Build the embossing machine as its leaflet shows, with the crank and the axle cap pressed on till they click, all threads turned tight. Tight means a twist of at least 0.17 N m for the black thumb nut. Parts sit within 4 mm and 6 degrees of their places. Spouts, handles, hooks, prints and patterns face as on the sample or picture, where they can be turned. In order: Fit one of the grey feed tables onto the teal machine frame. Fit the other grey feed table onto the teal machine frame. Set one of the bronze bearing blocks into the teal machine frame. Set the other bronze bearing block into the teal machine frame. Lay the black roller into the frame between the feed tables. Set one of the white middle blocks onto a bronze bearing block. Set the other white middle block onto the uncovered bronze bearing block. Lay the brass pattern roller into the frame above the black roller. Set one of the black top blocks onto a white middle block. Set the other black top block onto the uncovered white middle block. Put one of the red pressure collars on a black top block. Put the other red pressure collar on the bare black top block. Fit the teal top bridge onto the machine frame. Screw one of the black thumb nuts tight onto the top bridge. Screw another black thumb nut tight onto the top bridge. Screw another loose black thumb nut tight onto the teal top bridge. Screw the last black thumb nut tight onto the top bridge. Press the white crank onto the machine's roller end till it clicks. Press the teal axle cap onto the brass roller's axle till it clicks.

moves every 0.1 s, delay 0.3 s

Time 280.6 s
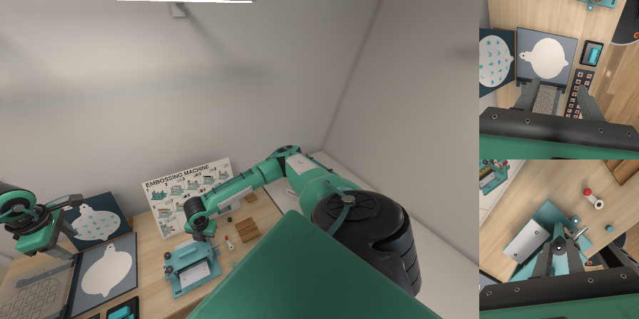C541 R465680331502600500589499455022e547604367 L377631303500600500543500410059e358544218

R500499501500557501500
R500499501500557501500
R501499501500557501500
R501499501500557501500
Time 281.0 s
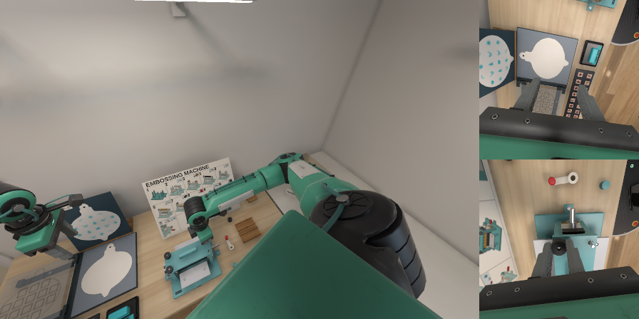C541 R465680331502600500537499407022e550610363 L377631303500600500543500410059e358544217

R501499501500556501500e505515489
R501499501500556501500
R500499501500557501500
R500499501500557501500
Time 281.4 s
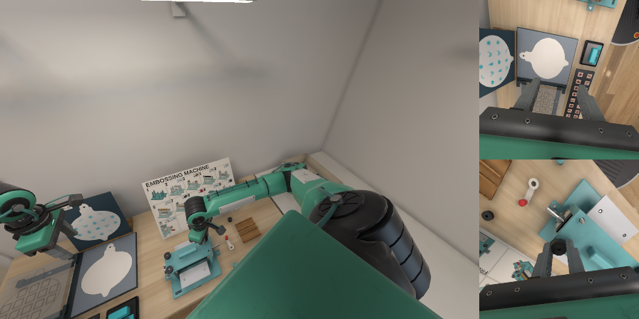C541 R465680331501600499448500415022e553617358 L377631303500600500543500410059e358544217

R500499501500556501500e503517485
R500499501500557501500
R500498501500556501500
R499498501500557501500e501519481
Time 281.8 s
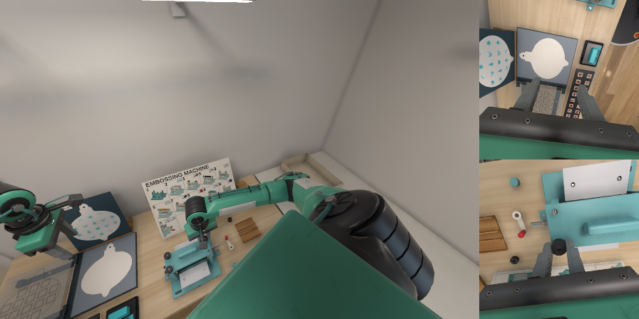C541 R465680331501600499404501471022e555624352 L377630303500600500543500410059e358544217

R499498501500557501500
R499498501500553501500
R499498502500534501500
hold
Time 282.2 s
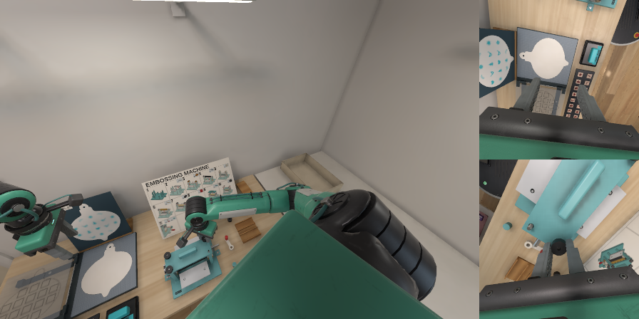C541 R466680331502600499414502550022e556632344 L377630303500600500543500410059e358544218

R499498502501502501500
hold
hold
R499498502501500501511
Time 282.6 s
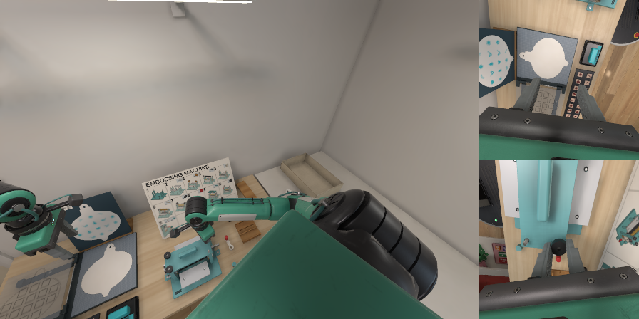C541 R466680331502600499432502574022e556636340 L377631304500600500543500410059e358544218

hold
hold
R500499499
R500499498500495500500
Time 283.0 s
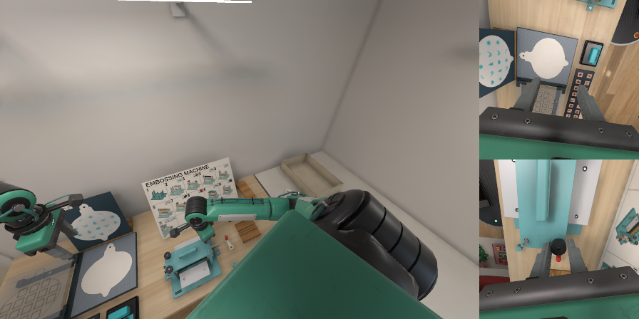C541 R465680331501600500433501574033e556636340 L377631303500600500543500410059e358544218

R500499498500476500500e498489513
R501499499500455500500
R501499499500445500500
R501500499500443500500
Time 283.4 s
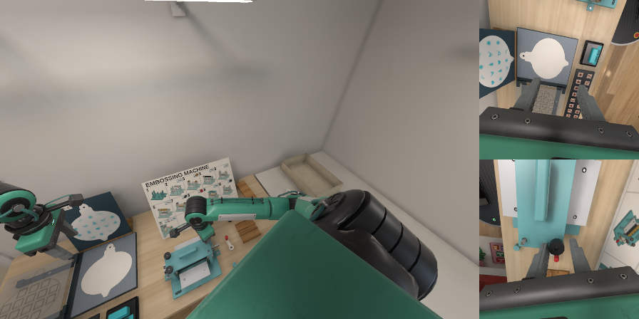C541 R465680331501600500418501557033e556634342 L377631303500600500543500410059e358544218

R501499499500443500500
R501499498500443500500e494479520
R500499498501442500500
R500499499501442500500
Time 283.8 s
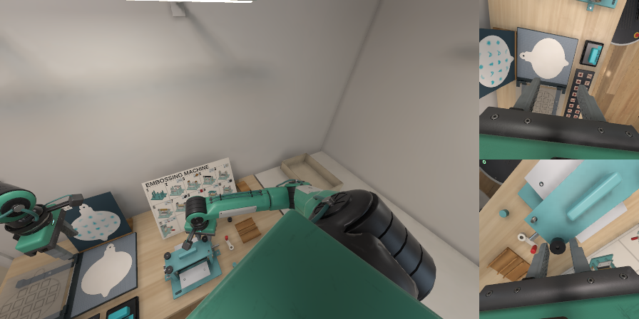C541 R465680331501600500401501488033e556626350 L377631303500600500543500410059e358544217

R501499499500443499500
R501499499500443499500
R500499499500443500500
R501499499500443500500e492482513
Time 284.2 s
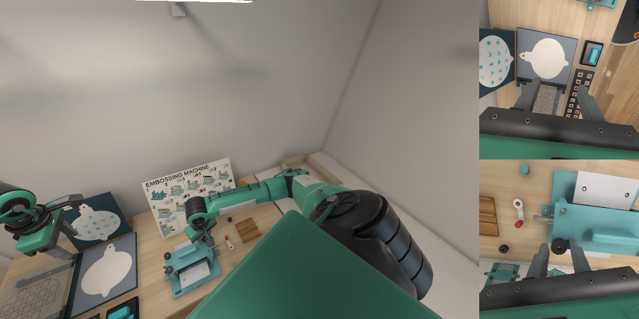C541 R465680331501600500452500412033e554618357 L377631303500600500543500410059e358544217

R501499499501442500500
R501499499501443500500
R501499498500443500500
R500499499500443500500
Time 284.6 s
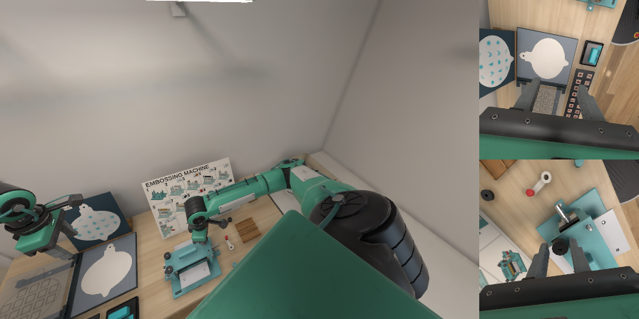C541 R465680331501600500533500405033e551610363 L377630303500600500543500410059e358544217

R500499499500443499500
R501500499501443500500e490483509
R501500498501442500500
R501499499500442500500
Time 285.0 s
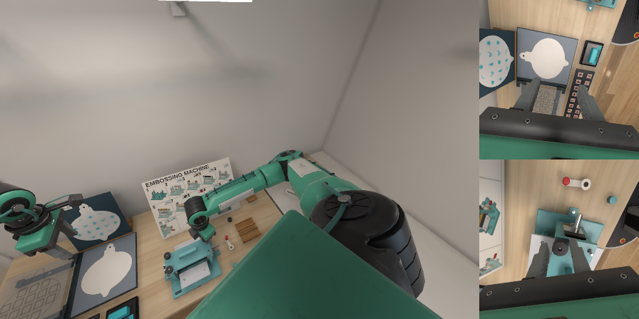C541 R465680331501600500587499451033e548604366 L377630303500600500543500410059e358543217

R501499499500443500500
R501499499500447500500
R501499498500466500500
R500499499
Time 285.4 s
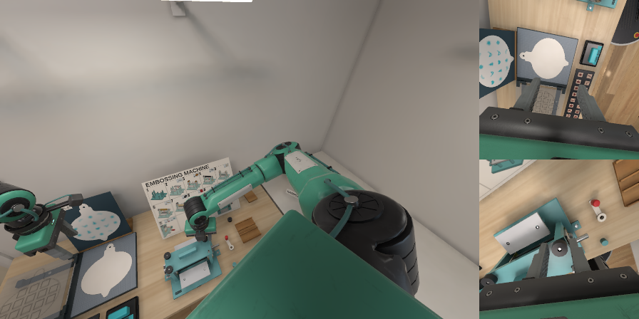C541 R465680331501600500595499532033e545598370 L377630303500600500543500410059e358543217

R500499499500498500500
R500499499500500500467
hold
hold
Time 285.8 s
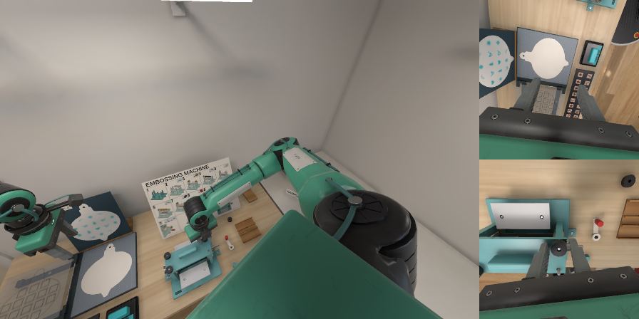C541 R465680331501600500581499559033e544595370 L377630303500600500543500410059e358543217

hold
R501499499500504500500
R501499499500523500500
R500499499500544500500
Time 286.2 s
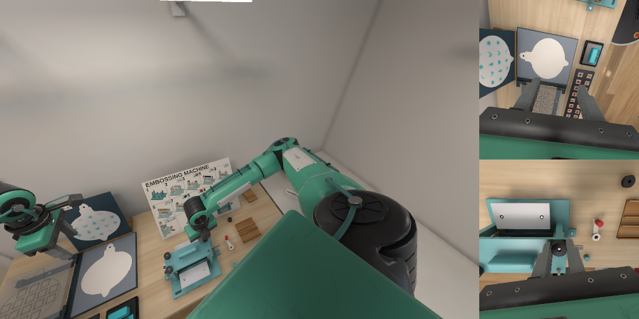C541 R465680331501600500581499559023e544595370 L377630303500600500543500410059e358543217

R500499499500555500500e505513494
R500499499500557500500
R500499499500558500500
R500499500500557500500
